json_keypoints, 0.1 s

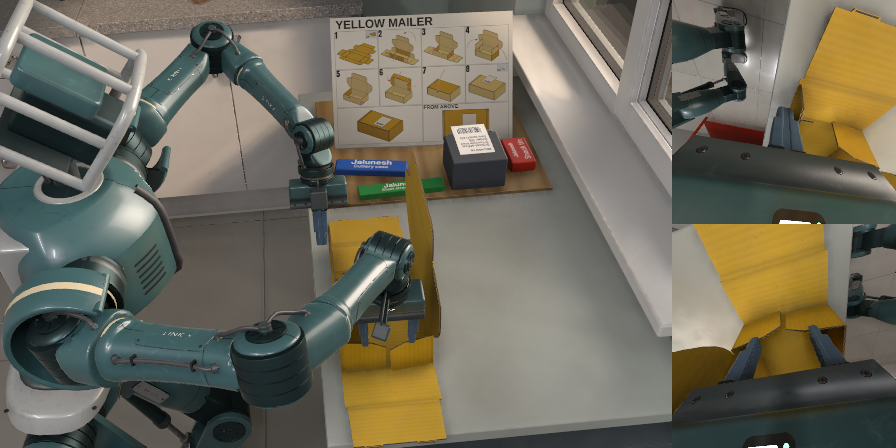R 492 -89 83, 1 13 -99, -100 2 -1, 67. L 397 206 56, 0 -30 -95, 100 1 -1, 0. Base. Camera 385 -947 1056, 3 77 -64, 100 -8 -5
{"right": {"points": [490.6, -103.8, 201.6, 535.4, -89.6, 82.9, 448.4, -87.7, 82.2]}, "left": {"points": [397.2, 242.1, 170.1, 406.8, 206.2, 55.5, 386.8, 206.1, 55.6]}, "base": [0.0, 0.0, 0.000]}

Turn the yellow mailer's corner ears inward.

{"right": {"points": [491.8, -103.6, 186.4, 536.1, -89.1, 67.6, 449.3, -87.8, 67.1]}, "left": {"points": [426.5, 241.7, 168.1, 435.9, 205.9, 53.5, 415.8, 205.8, 53.7]}}
